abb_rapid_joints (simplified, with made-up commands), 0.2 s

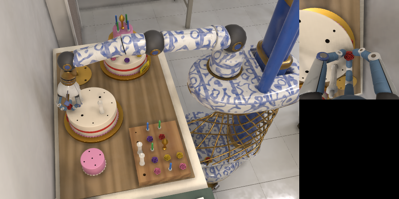R joints -5 75 -13 27 17 68 33, 760 39 125, 17 7 -98, 81 -58 9, 21, tips 0 -18 146, 16 9 146, -17 10 146. Torso joints 534. Base. Camera 580 899 1217, -12 -60 -79, -98 19 0
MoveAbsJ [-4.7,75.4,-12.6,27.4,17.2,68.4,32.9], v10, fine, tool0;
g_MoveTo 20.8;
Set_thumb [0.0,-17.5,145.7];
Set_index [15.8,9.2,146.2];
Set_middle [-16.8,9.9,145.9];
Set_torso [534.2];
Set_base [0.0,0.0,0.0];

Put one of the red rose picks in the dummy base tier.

MoveAbsJ [-4.6,76.4,-12.5,27.2,17.2,67.6,32.8], v50, fine, tool0;
g_MoveTo 6.0;
Set_thumb [0.0,-5.9,140.1];
Set_index [-0.8,0.1,136.6];
Set_middle [-1.0,0.7,138.0];
Set_base [0.1,0.1,0.0];
